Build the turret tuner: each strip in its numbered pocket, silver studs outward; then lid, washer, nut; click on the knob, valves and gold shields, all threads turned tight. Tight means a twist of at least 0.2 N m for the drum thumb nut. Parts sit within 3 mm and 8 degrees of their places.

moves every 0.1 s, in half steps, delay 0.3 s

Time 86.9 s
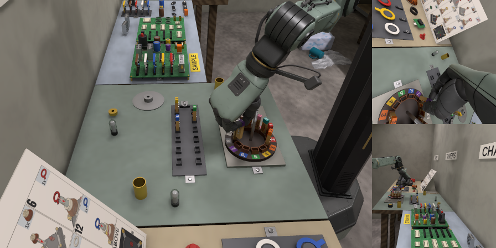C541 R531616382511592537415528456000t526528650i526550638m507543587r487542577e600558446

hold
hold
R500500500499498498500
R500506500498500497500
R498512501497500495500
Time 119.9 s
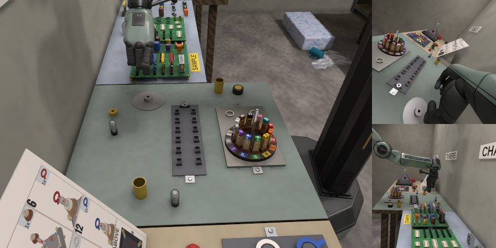C541 R472610436500600495497495400021t522528629i523584630m508553589r487548580e552537474

hold
hold
R502502499
R502512499e500510500
R500526500e500524500
R500540500e498536501
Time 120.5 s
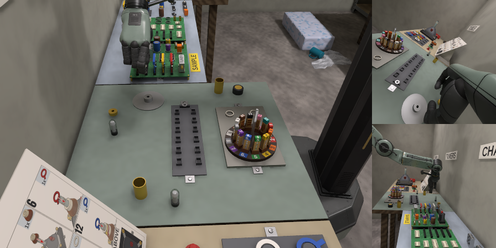C541 R471610437500600495497495400021t522528629i523584630m508553589r487548580e550536475

R498548501e497538499
R500548500e497538499
R500540500e500538500
R500538500e500538500
R500536500e500540500
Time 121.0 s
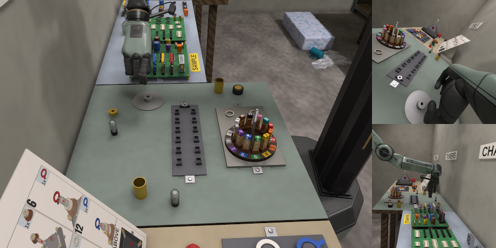C541 R471620437500600495497495400021t522528629i523584630m508553590r487548580e550542474

R500538500e500540500
R500538500e500540500
R500534500e500540500
R500522500e504542500
hold
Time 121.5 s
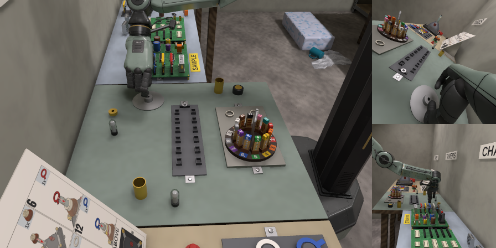C541 R471632437500600495497495400021t522528629i523584630m508553589r487548580e550555474

hold
R500500500
hold
hold
R500508500
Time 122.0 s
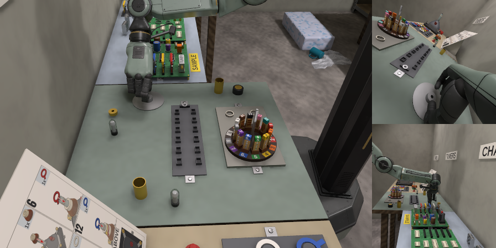C541 R471635437500600495497495400021t522528629i523584630m508553590r487548580e550560474

R498514501
R498516501
R498514501
R500512500
R500508500
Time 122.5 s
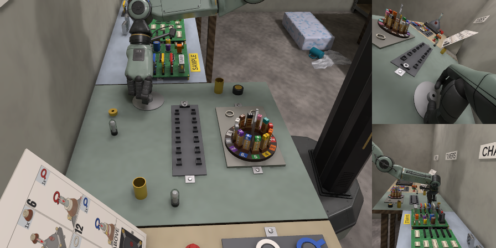C541 R470638437500600495497495400021t522528629i523584630m508553590r487548580e549559474

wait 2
Rt500502500i500498500
Rt500505500i500495500
Rt500509500i501492500
Rt500509500i501495500
Ri501495500
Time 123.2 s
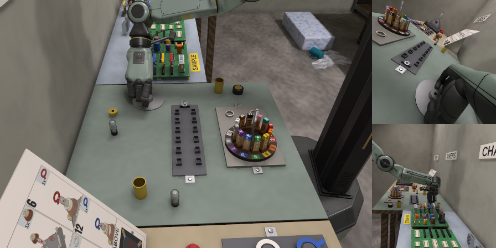C541 R470639437500600495497495400020t522529629i523583630m508553589r487548580e548558474

Rt500497499i500498499r500500499
R502502499t501500497i501493497m500500497r500500497
Rt501506496i502489495m500500496r500500496
Rt501509496r500500496
Rt501511496i502489496m500500496r500500497
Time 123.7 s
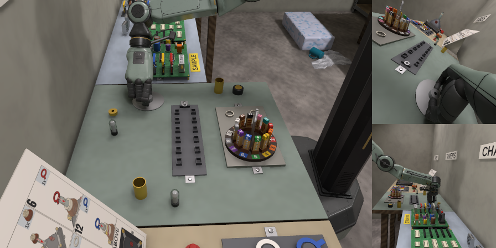C541 R470639437500600495497495400012t522534629i523578631m508553589r487548580e548558474

Rt501511496m500500496r500500497
Rm500500496r500500497
Ri501488495m500500496r500501497
R500496500m500500496r500501497
R505480497
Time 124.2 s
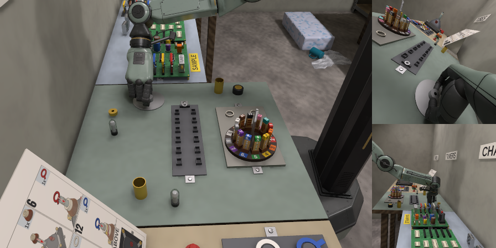C541 R470639437500600495497495400010t523535628i524576630m508553583r487549574e548558474

R512464493m500501497r500501497
R527460483
R540462474
R545464470m500501499r500502498
R554464465
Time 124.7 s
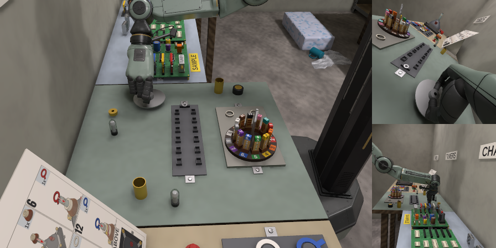C541 R472635436499600495497495400010t522535629i524575630m508553578r487550570e552562474

R563462457
R573460451499500498500
R582460446
R589460442
R590460441
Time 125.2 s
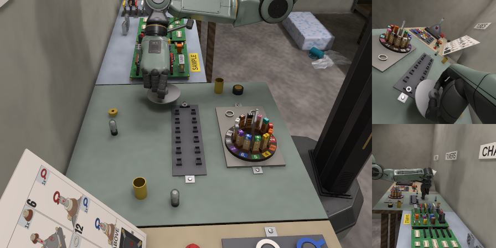C541 R485625427499600495497495400011t522535629i524575630m508555576r486552567e567574471

R590464441
R589466439
R589466439
R589468439
R590470441
